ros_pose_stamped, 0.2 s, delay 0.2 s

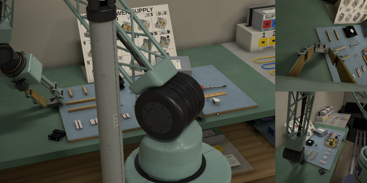R 676 63 41, 21 -54 -81, -68 -68 27, 69. Base. Camera -717 609 816, 73 -50 -46, -58 -82 -3
pose: {position: {x: 0.6757, y: 0.0631, z: 0.0413}, orientation: {x: 0.893, y: -0.329, z: 0.205, w: 0.229}}
gripper: {position: 0.0694}
base: {forward: 0.0000, left: 0.0000, turn_left: 0.000}

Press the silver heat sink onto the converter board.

pose: {position: {x: 0.6756, y: 0.0631, z: 0.0413}, orientation: {x: 0.893, y: -0.329, z: 0.205, w: 0.228}}
gripper: {position: 0.0485}
base: {forward: -0.0001, left: 0.0001, turn_left: 0.000}
